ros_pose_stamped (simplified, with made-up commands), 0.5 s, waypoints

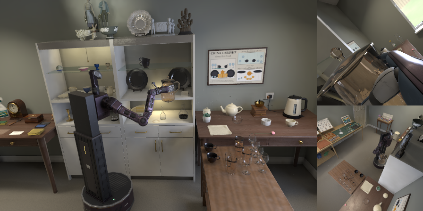R 534 -440 1241, 95 32 -2, 32 -94 7, 81, tips 12 -12 102, 17 97 99, 3 94 103, -11 94 100, -25 97 79. Base. Camera -1109 -1575 1790, 75 57 -35, 59 -81 -6
pose: {position: {x: 0.5342, y: -0.4403, z: 1.2415}, orientation: {x: -0.699, y: -0.140, z: -0.695, w: 0.092}}
gripper: {position: 0.0806}
thumb: {thumb_x: 0.0117, thumb_y: -0.0121, thumb_z: 0.1017}
index: {index_x: 0.0167, index_y: 0.0968, index_z: 0.0992}
middle: {middle_x: 0.0026, middle_y: 0.0938, middle_z: 0.1031}
ring: {ring_x: -0.0110, ring_y: 0.0942, ring_z: 0.1004}
little: {little_x: -0.0253, little_y: 0.0967, little_z: 0.0792}
base: {forward: 0.0000, left: 0.0000, turn_left: 0.000}

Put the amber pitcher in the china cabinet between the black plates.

pose: {position: {x: 0.5340, y: -0.4383, z: 1.2438}, orientation: {x: -0.698, y: -0.142, z: -0.696, w: 0.090}}
gripper: {position: 0.0797}
thumb: {thumb_x: 0.0147, thumb_y: 0.0229, thumb_z: 0.1048}
index: {index_x: 0.0196, index_y: 0.0857, index_z: 0.1032}
middle: {middle_x: 0.0052, middle_y: 0.0813, middle_z: 0.1048}
ring: {ring_x: -0.0105, ring_y: 0.0850, ring_z: 0.1033}
little: {little_x: -0.0272, little_y: 0.0966, little_z: 0.0793}
base: {forward: -0.0001, left: -0.0002, turn_left: 0.000}
